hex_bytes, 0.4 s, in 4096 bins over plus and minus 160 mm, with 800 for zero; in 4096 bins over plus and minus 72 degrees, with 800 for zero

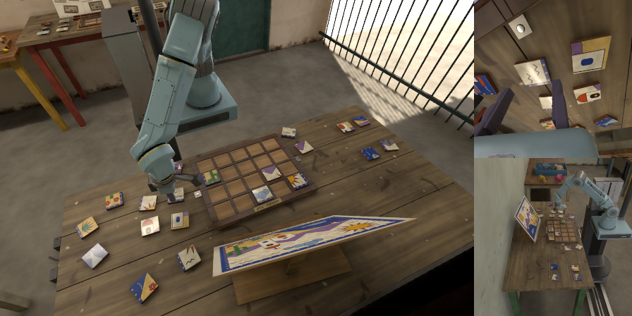R -220 602 388, -1 100 0, 17 1 -98, 62. Base. Camera 656, -3 75 66, 100 4 0

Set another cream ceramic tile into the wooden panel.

7FD7CD90480080080022C800800800
